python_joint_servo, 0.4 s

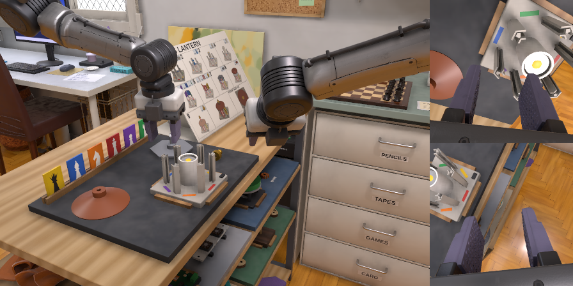R joints 55 36 -124 122 -15 -57 88, 302 -69 208, 50 46 -74, 68 -73 0, 44. L joints 27 44 -85 118 26 -78 -76, 270 176 155, 9 3 -100, 42 -91 1, 44. Torso joints 672. Base. Camera -287 -407 513, 71 56 -43, 61 -79 -2
right.servo_j([0.958, 0.620, -2.163, 2.128, -0.258, -1.002, 1.536])
right.gripper.move(0.044)
left.servo_j([0.474, 0.774, -1.480, 2.055, 0.456, -1.363, -1.321])
left.gripper.move(0.044)
torso.move(0.672)
base.move(0.000, 0.000, 0.000)

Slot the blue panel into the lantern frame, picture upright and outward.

right.servo_j([0.958, 0.620, -2.163, 2.128, -0.258, -1.003, 1.536])
left.servo_j([0.356, 1.010, -1.563, 2.149, 0.131, -1.197, -1.317])
